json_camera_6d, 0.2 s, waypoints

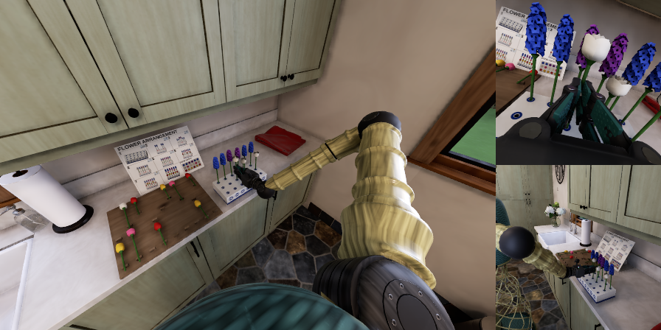R -60 28 939, -63 -39 67, 77 -41 49, 5. Base. Camera 769, 0 -77 -64
{"arm": {"position": [-0.060, 0.028, 0.939], "rotation": [-0.083, -0.826, -0.557, 0.771, -0.407, 0.489], "gripper": 0.005}, "base": [0.000, 0.000, 0.000]}

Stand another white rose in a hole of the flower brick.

{"arm": {"position": [-0.060, 0.046, 0.953], "rotation": [-0.083, -0.827, -0.557, 0.772, -0.407, 0.489], "gripper": 0.000}, "base": [0.000, 0.000, 0.000]}
